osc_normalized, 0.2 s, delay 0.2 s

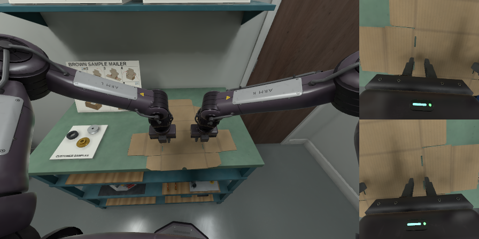R 523 -56 41, 23 3 -97, 14 -99 0, 28. L 498 117 41, 20 3 -98, 15 -99 0, 28. Base. Head 6 46. Camera 136 9 576, 69 7 -72, 10 -100 0

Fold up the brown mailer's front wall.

[-0.004, 0.001, -0.052, 0.000, 0.000, 0.000, 0.48, -0.005, 0.003, -0.052, 0.000, 0.000, 0.000, 0.04, 0.000, 0.000, 0.000, 0.000, 0.000]
